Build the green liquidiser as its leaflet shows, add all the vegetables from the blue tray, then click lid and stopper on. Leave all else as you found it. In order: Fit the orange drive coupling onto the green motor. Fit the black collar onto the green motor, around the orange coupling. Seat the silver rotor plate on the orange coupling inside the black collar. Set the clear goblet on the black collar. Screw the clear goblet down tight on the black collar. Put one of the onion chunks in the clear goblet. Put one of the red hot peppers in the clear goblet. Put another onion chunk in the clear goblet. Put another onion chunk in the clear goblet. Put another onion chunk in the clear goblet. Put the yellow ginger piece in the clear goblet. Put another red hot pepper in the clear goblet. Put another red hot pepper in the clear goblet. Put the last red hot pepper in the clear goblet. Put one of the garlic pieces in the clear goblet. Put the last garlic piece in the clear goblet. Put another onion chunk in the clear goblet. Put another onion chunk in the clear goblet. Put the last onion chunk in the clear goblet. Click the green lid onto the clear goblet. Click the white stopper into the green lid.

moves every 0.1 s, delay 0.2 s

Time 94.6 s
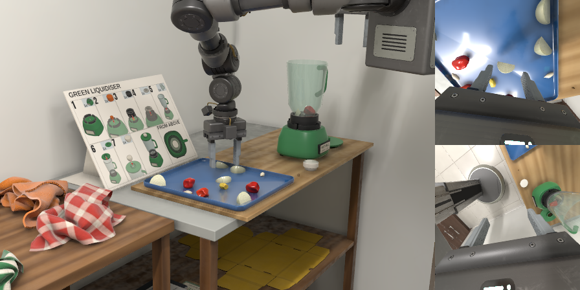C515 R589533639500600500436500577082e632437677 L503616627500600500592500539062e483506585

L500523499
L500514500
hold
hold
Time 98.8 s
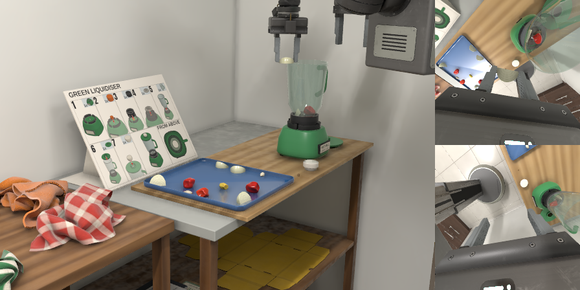C515 R589533639500600500436500577082e632437677 L551548679500600500600500507045e519460628

L536505540501501500500e550510529
L529524531e538522525
L519540522e525530520
L508552510e510537515
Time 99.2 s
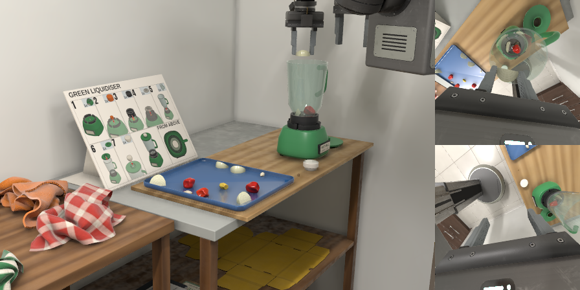C515 R589533639500600500436500577082e632437677 L566546695500600499600500504045e539460639

L501553504e500538510
L498543500e496531506
L499530499500500500516e498523504
L500515499e499513502
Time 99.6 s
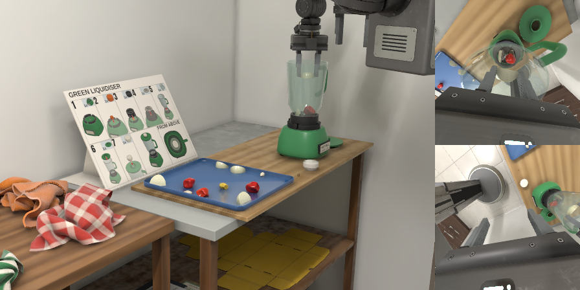C515 R589533639500600500436500577082e633437677 L570566699500600500600500504045e546474646

Le499504500
hold
L500500499
hold
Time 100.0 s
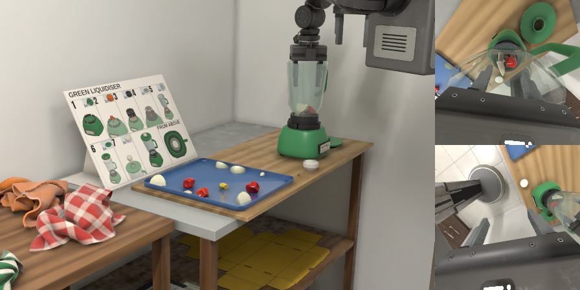C515 R590533639500600500436500577082e633437677 L570571699500600500600500504061e545480647

hold
hold
hold
L500488500500504500500
L500474500500509500500
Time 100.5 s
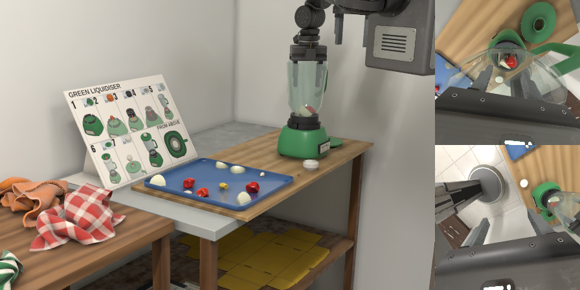C515 R589533639500600500436500577082e633437677 L569571699500600500600500504061e545480647

L500459500501515500500
L500452498500519500500
L498452494500521500500
L495460488500520500500e494464486
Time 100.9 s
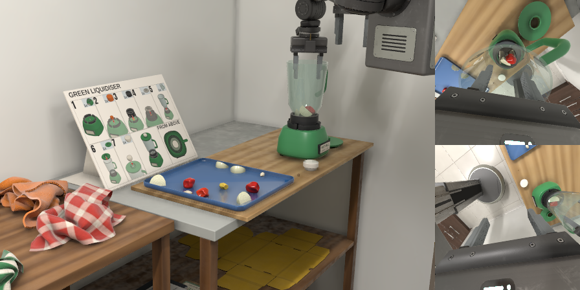C515 R589533639500600500436500577082e633438677 L570563699500600500600500493061e545473646

L489474477500520500500
L483486466499521500500
L478496457499521500500
L476501453500521500500
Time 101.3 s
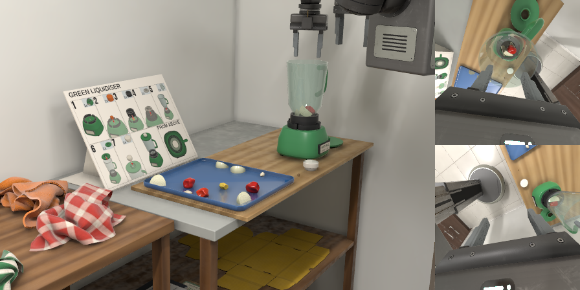C515 R590533639500600500436500577082e633437677 L568546694500600501594501465061e542459640

L477508452500520500500
L479513454499520500500
L480519456499521500500e468502477
L481524459499521500500e471506480
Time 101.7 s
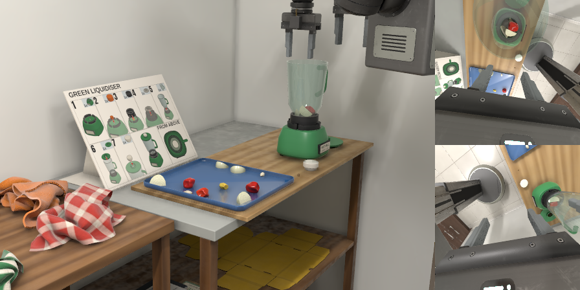C515 R589533639500600500436500577082e633437677 L558546677500600501579501439061e525454629

L481529460499520500500e472511482
L481532461499520500500
L481533460500521500500
L482532461500521500500
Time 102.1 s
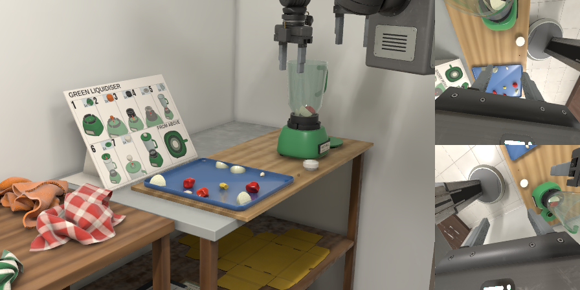C515 R589533639500600500436500577082e633437677 L550556660500600500558500419061e512457621

L482532460500520500500
L482532461499520500500
L482532461499521500500e473533477
L481532461500521500500e473535473
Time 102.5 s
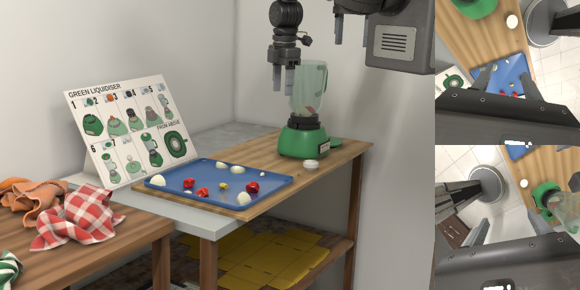C515 R589533639500600500436500577082e632437677 L543569644500600500532500405061e502465613

L481532461500520500500e472538468
L481532460500520500500e474540464
L482532461500521500500e478539462
L482532461500521500500e479540456
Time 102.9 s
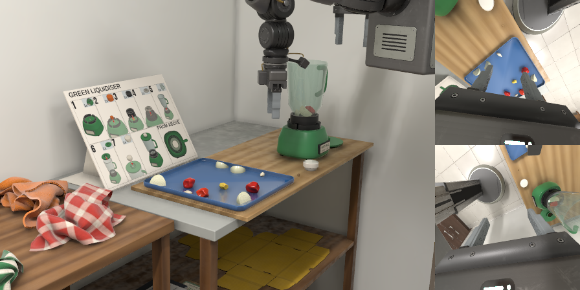C515 R589533639500600500436500577082e632437677 L535582628500600500504500400061e491479603

L482532461500521500500e483537452
L481532461500520501500e485532451
L481533460500521501500e490532448
L482533461500521500500e493529445
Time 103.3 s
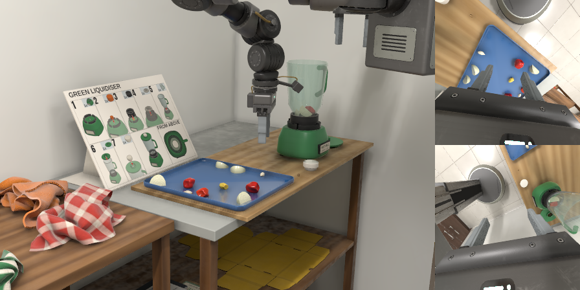C515 R589533639500600500436500577082e633437677 L528595612501600500475500403061e482495585

L482531462500520500500
L482530463500519500500
L486524470501516500500
L490517479501512500500
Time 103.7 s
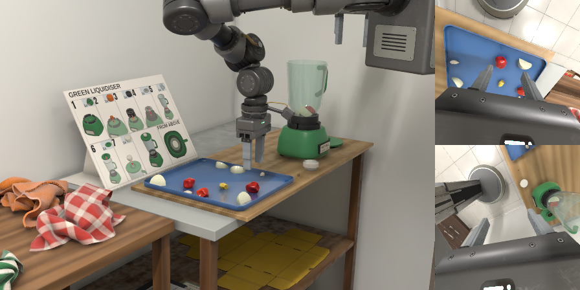C515 R589533639500600500436500577082e632437677 L520609596500600499448500414061e479506564

L495508490
L498502497500502501500
hold
L501500501500500500500
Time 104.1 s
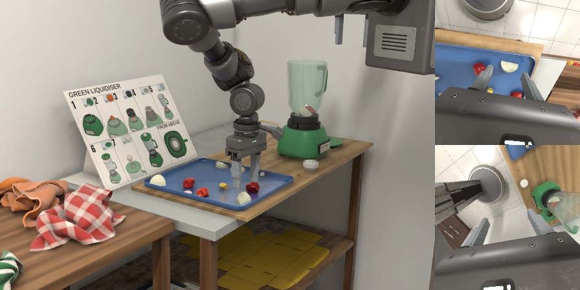C515 R589533639500600500436500577082e632437677 L515616587500600500434500424061e479509552

L501500500
hold
L499500499500498500497
L497502499500495500500
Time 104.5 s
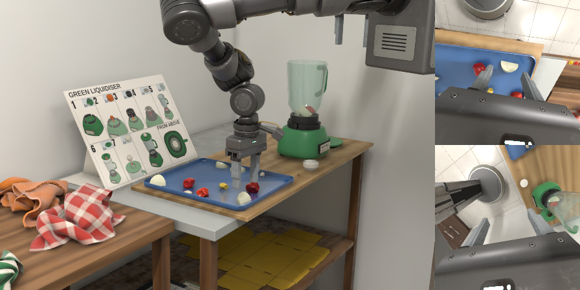C515 R589533639500600500436500577082e632437677 L515616587500600500434500425061e479509552

L497508498500494500500
L498517498500495500500
L499523499
L499522500500499500500
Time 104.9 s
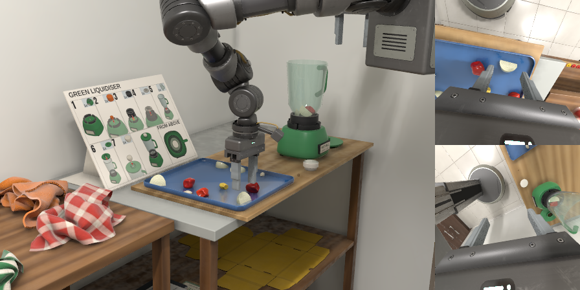C515 R589533639500600500436500577082e632437677 L514617587500600500438500421058e479510551

L500516500
hold
hold
hold
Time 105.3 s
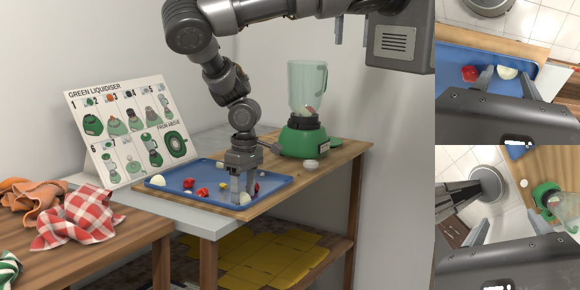C515 R589533639500600500436500577082e632437677 L514626586500600500440500420058e480515553

L500500500500500500476
hold
hold
hold
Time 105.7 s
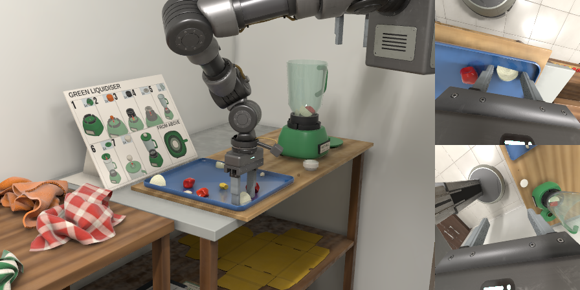C515 R589533639500600500436500577082e632437677 L514626586500600500440500420058e480515553

hold
hold
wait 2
L500486500
L501472502
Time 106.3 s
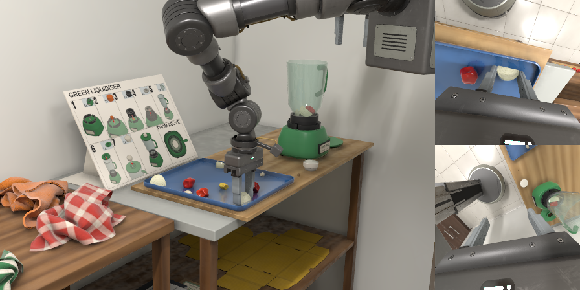C515 R589533639500600500436500577082e632437677 L514626586500600500440500420044e480515553

L505459510
L510454519
L516455531
L520462540
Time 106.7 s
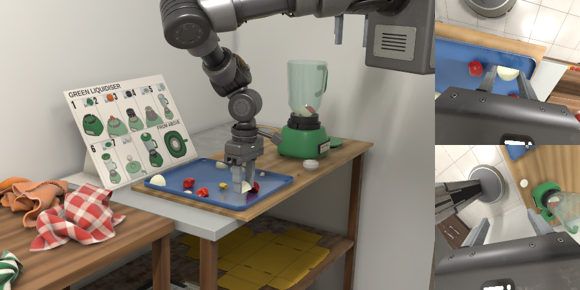C515 R589533639500600500436500577082e632437677 L515617587500600500440500420044e479510552

L522465546e503482563
L522466546e506478562
L522466545e510475559
L522465544
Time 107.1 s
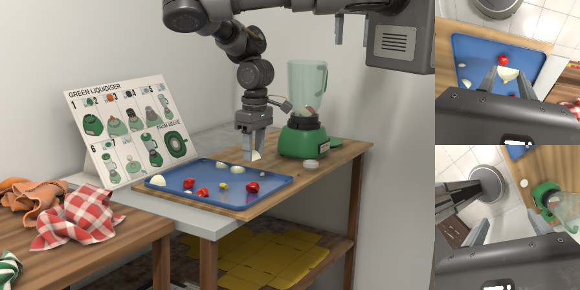C515 R589533639500600500436500577082e632437677 L522601602500600500441500420044e479503569

L522466543
L523466544e520468548
L523466545e523461546
L522466545e526462541
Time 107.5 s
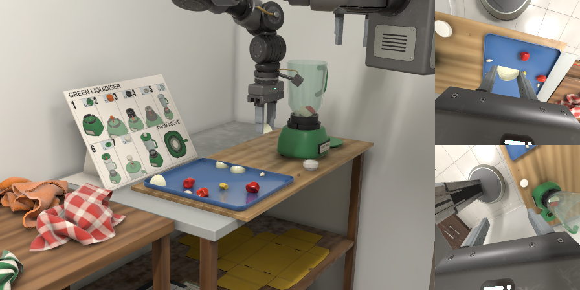C515 R589533639500600500436500577082e632437677 L530587620500600500440500420044e484493591

L522465545
L522466544
L522465544e529468529
L521466544e532464527
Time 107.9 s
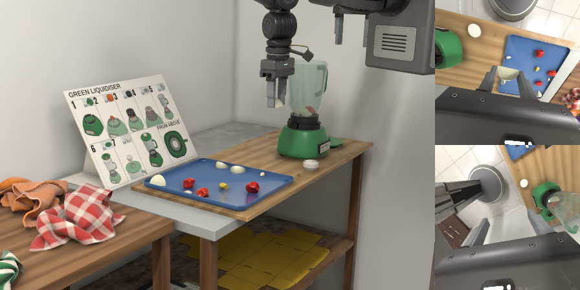C515 R589533639500600500436500577082e632437677 L540573638500600500440499420044e494479608

L522466545e533467525
L522467544e533475523
L523468546
L522470547
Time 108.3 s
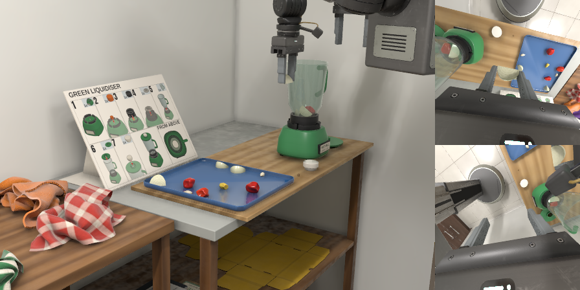C515 R589533639500600500436500577082e632437677 L548559656500600500441500420044e507465619

L523475548
L525481550e547486526
L526490552e554490528
L525501551e554502528
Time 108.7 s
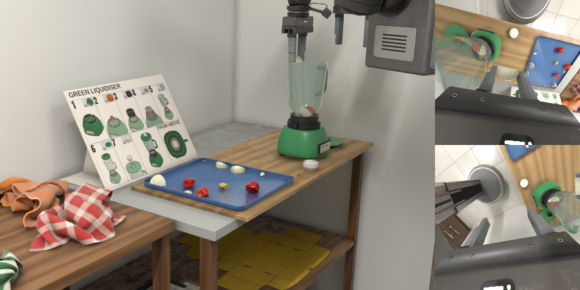C515 R589533639500600500436500577082e633437677 L558547675500600499440500420044e522459629

L521520544e544521528
L515539532e529536525
L507551517
L501556506
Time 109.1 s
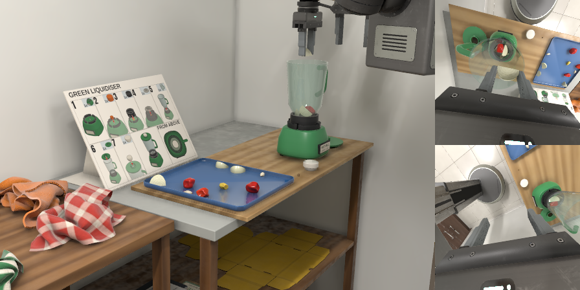C515 R590533639500600500436500577082e633437677 L568547695500600499440499420044e543459640

L498546500
L499534498501500500516
L500517499
hold
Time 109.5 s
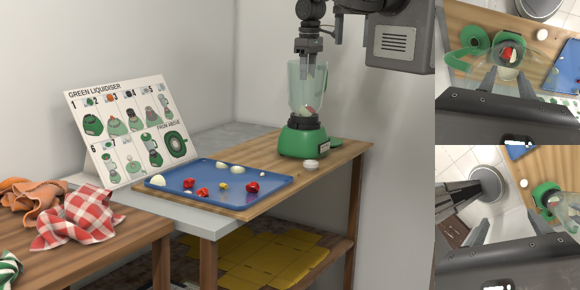C515 R589533639500600500436500577082e632437677 L570567699500600499440500420044e546475646

hold
hold
hold
hold
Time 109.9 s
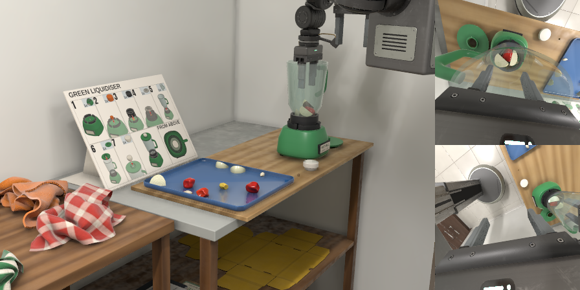C515 R590533639500600500436500577082e632437677 L570571699500600500440500420060e546478647

L500486500
L501471500
L501454500500501500500
L499447496500502500500
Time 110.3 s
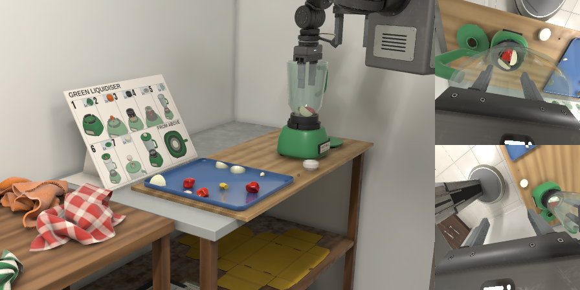C515 R589533639500600500436500577082e632437677 L569570699500600500440500420060e546477646

L490449486500502500500
L479460473499502500500
L470479461499502500500e458476472
L464496454499502500473e450486468
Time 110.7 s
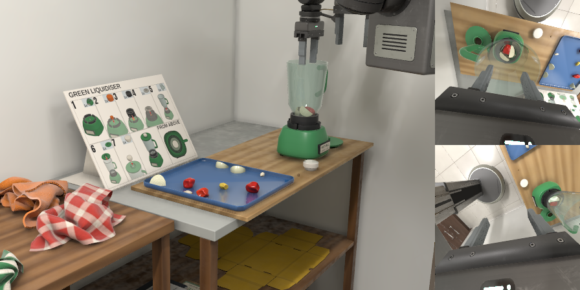C515 R590533639500600500436500577082e632437677 L569551697500600501439500421060e543463642

L463509451e448496467
L464515452499501499500e451503468
L468524455499502500500
L470531459
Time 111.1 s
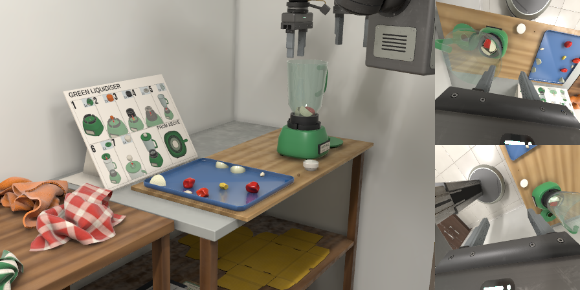C515 R589533639500600500436500577082e633437677 L555546680500600500437500423044e525457630

L472537461500502500500
L472539463
L472541462500502500500
L472540462
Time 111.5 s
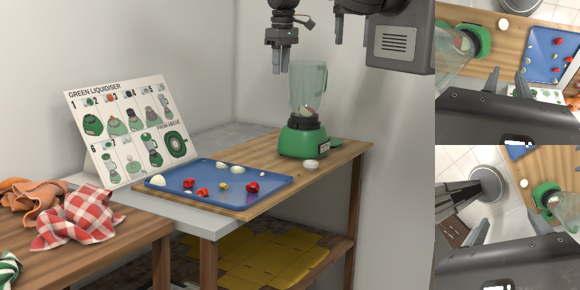C515 R589533639500600500436500577082e633437677 L543558663500600500435500424033e508463619

L473539463500502500500e474525474
L473539463e476526473
L473540462499501500500
L472540463500501500500e476536465
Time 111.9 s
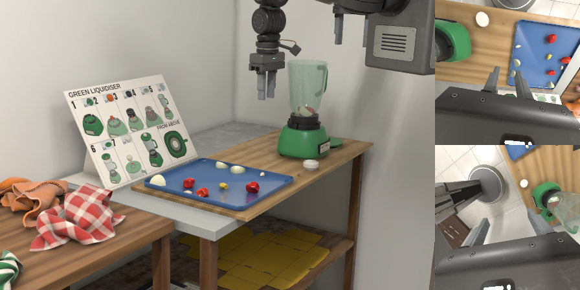C515 R589533639500600500436500577082e633437677 L531574648500600500433500426033e496474609

L472540463500502500500e477537461
L472539463500502500500e479539457
Re501500500 L472539463500502500500e483537456
L473540462
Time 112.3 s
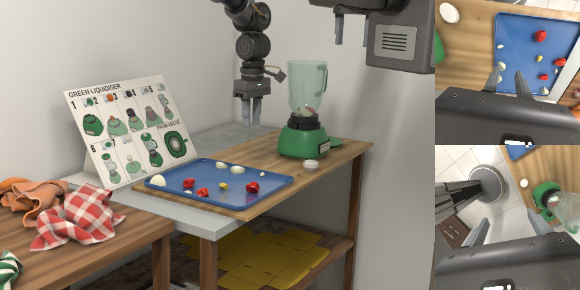C515 R589533639500600500436500577082e632437677 L520591633500600500432500427033e486487595

L474539464500501500500
L475536466500501500500e494526461
L479530472e496522466
L485522479501501501500
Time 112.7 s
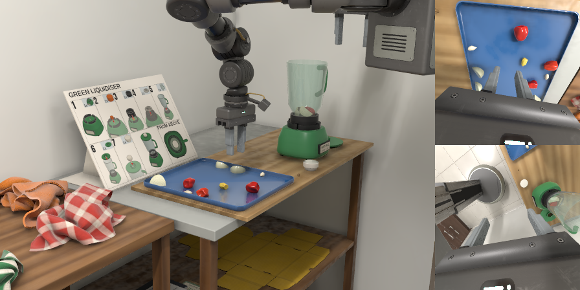C515 R589533639500600500436500577082e633437677 L509607618500600500430500428033e480500579

L492511490
hold
hold
hold
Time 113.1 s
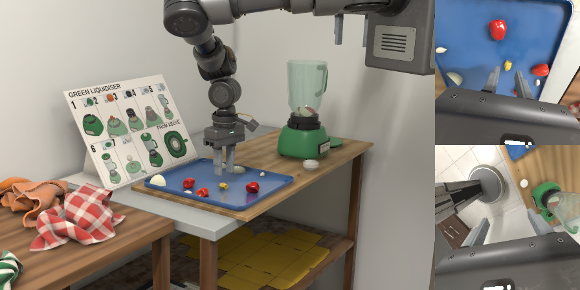C515 R589533639500600500436500577082e633437677 L502616609500600500429500429033e479507568

hold
L500503500500497500500
L500508499500494500500
L500515500500493500500
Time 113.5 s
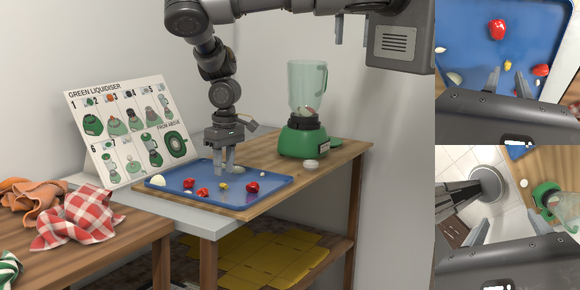C515 R589533639500600500436500577082e633437677 L502616610500600500429500429033e479507568

L501519500500493500500
L501520500
L501517500
L500510500
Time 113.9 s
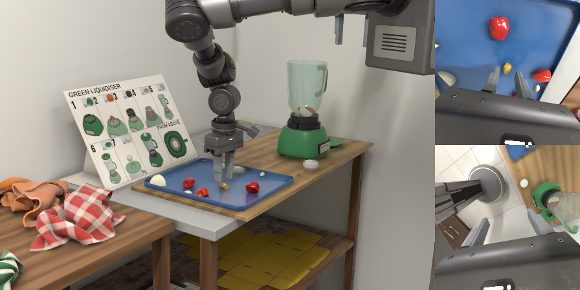C515 R589533639500600500436500577082e633437677 L502622609500600500436500423033e480510569

L500504500
hold
L501499500500500500476
hold
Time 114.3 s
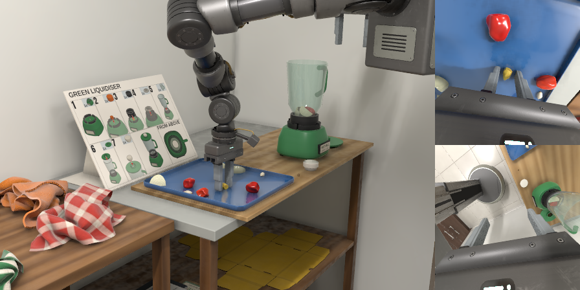C515 R589533639500600500436500577082e633437677 L502626609500600500437500423033e481513571

hold
hold
hold
L500500500
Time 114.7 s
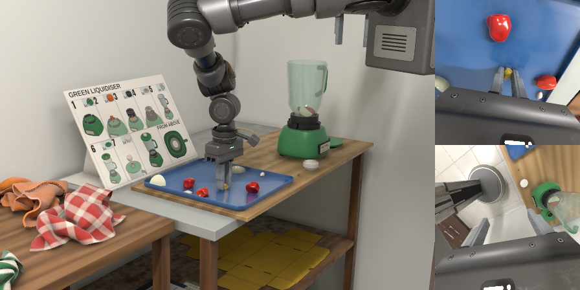C515 R589533639500600500436500577082e633437677 L502626609500600500437500423016e481513571

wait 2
L500487500
L501472502
L506458509
L513453516e497472510
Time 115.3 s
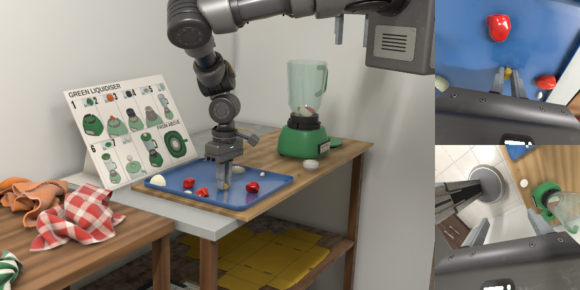C515 R589533639500600500436500577082e633437677 L502625609500600500437500423016e480513570

L520453526
L526458535
L529462538
L529462539
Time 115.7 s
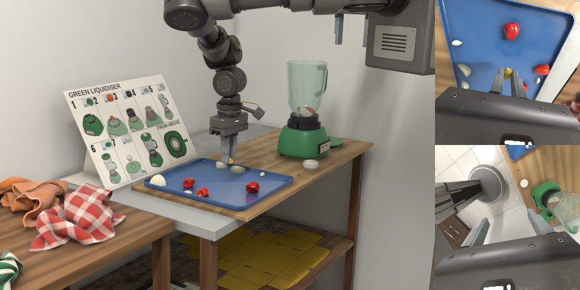C515 R589533638500600500436500577082e632437677 L506607615500600501437501423016e479502573

L529462538
L529463537
L529462537e518473541
L528462538e520470539
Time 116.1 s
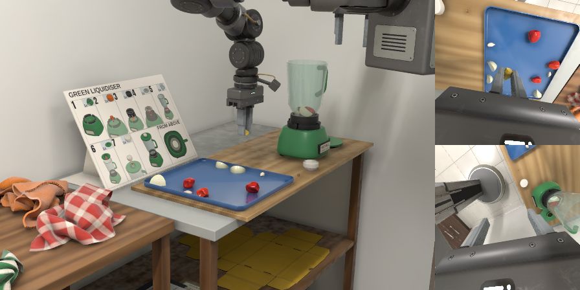C515 R589533639500600500436500577082e632437677 L518592631500600500437500423016e483494589

L529462539e525462539
L529463539e528464537
L528462538e529466533
L529461538e532463530
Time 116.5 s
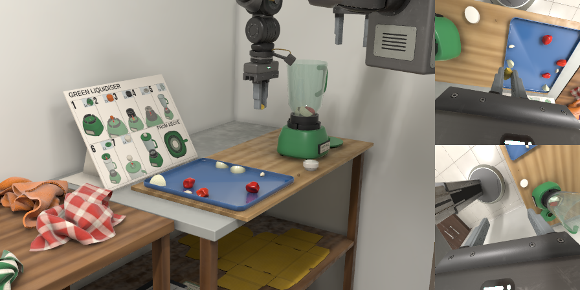C515 R589533639500600500436500577082e632437677 L529576646500600500437500423016e492482606

L529462537e534463527
L529462538
L529464538
L530466540e541476525
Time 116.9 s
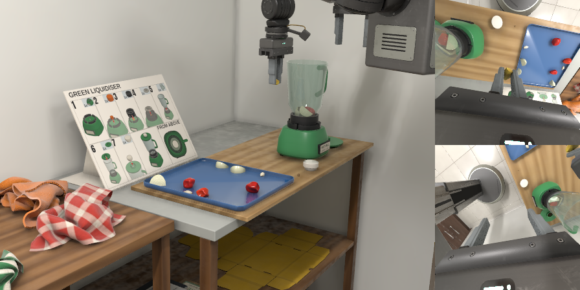C515 R589533639500600500436500577082e632437677 L541561661500600500437500423016e505467618

L532472543e547475525
L533478545e550483527
L535488546e552497530
L534500546e551509530
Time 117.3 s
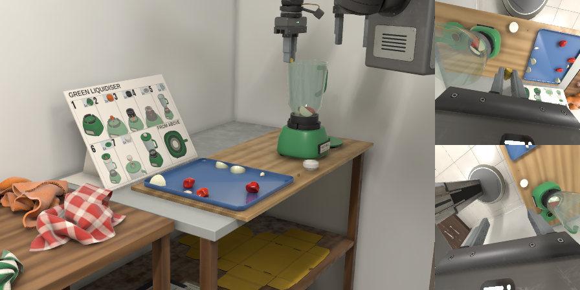C515 R589533639500600500436500577082e633437677 L553547677500600500437500423016e522458629

L529520539e544521528
L521538529e531532524
L511552516e513541518
L503555506
